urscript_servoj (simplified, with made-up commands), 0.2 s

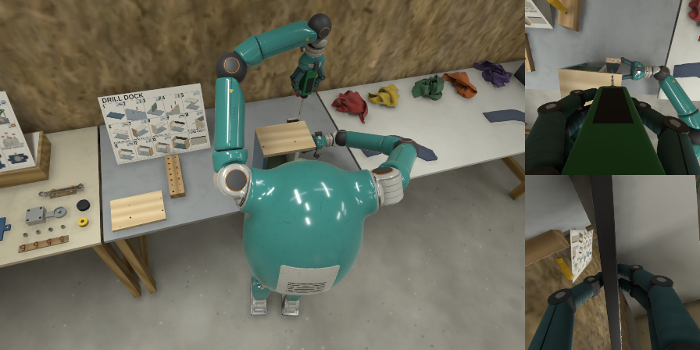R joints 62 51 -81 84 3 58 -14, 403 -16 135, -21 98 1, -92 -20 34, 9, tips 0 -14 144, 12 11 146, -12 12 145. L joints 134 36 -81 74 -53 101 -5, 397 -18 453, 0 1 -100, 26 -97 -1, 35, tips 0 26 144, 12 -26 146, -12 -25 146. Torso joints 485. Base. Camera -552 215 1235, 58 -7 -81, -3 -100 7
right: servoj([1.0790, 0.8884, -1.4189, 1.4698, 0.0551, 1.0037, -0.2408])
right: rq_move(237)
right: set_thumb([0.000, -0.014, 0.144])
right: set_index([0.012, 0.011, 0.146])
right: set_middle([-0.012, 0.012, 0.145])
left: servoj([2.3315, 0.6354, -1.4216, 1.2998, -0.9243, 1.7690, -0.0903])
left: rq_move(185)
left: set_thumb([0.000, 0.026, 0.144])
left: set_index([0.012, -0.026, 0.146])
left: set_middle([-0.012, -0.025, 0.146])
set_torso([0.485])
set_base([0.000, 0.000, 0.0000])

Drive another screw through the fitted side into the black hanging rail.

right: rq_move(255)
right: set_thumb([0.000, 0.024, 0.118])
right: set_index([0.012, -0.024, 0.122])
right: set_middle([-0.012, -0.019, 0.126])
left: servoj([2.3263, 0.6371, -1.4222, 1.3093, -0.9267, 1.7622, -0.0867])
left: rq_move(214)
left: set_thumb([0.000, -0.017, 0.119])
left: set_index([0.012, 0.009, 0.130])
left: set_middle([-0.012, 0.010, 0.130])
set_base([0.000, 0.000, -0.0001])
